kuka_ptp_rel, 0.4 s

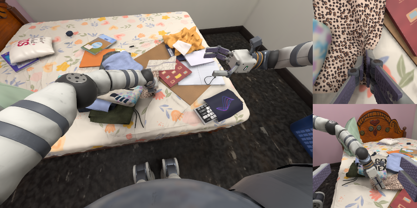R joints 135 59 16 80 36 -81 47, 430 -268 305, 19 98 -7, 98 -20 -10, 120. L joints 94 -7 62 47 74 39 66, 540 -58 23, 36 -19 -91, -10 -98 16, 3. Torso joints 375. Camera 130 -10 593, 46 -7 -89, -16 -99 0

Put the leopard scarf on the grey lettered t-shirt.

R: PTP_REL {A1 0.11, A2 0.08, A3 -0.06, A4 0.12, A5 -0.06, A6 0.05, A7 -0.03}
L: PTP_REL {A1 2.52, A2 1.17, A3 -0.49, A4 4.47, A5 -1.80, A6 1.58, A7 5.18}
L: GRIP(0.0)
